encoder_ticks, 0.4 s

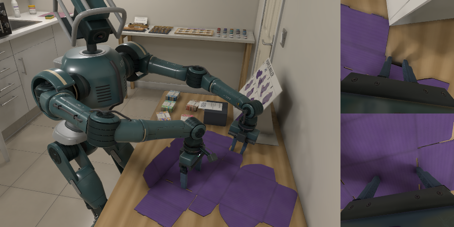R joints 93 16 -107 78 -84 75 -118, 513 -50 15, 1 0 -100, -1 -100 0, 100. L joints 84 14 -91 36 -89 92 -66, 605 190 16, -14 1 -99, 99 3 -14, 29. Torso joints 312. Base. Camera 822 -729 706, -44 74 -50, 86 52 1
3103,2226,835,2931,1090,2900,700,100,3001,2202,1011,2454,1038,3090,1298,29,312,0,0,2048

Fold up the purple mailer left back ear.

3085,2225,827,2925,1082,2882,689,100,3001,2221,1019,2491,1039,3068,1168,22,311,0,0,2048
